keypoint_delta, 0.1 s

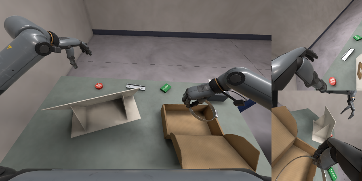R 274 479 280, 3 100 -1, -99 3 14, 0, tips 17 39 123, 24 53 124, 6 53 124, -13 46 119. L -268 330 457, 6 99 13, -42 14 -89, 85, tips 16 4 123, 28 -97 125, 6 -97 125, -17 -98 121. Base. Head 0 52. Camera 659, 0 79 62, 100 0 0

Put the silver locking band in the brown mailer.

R508544483501500500501500499t504525489i499486494m500493496r500499499 L500500500t500500500i500499500m500500500r500501500
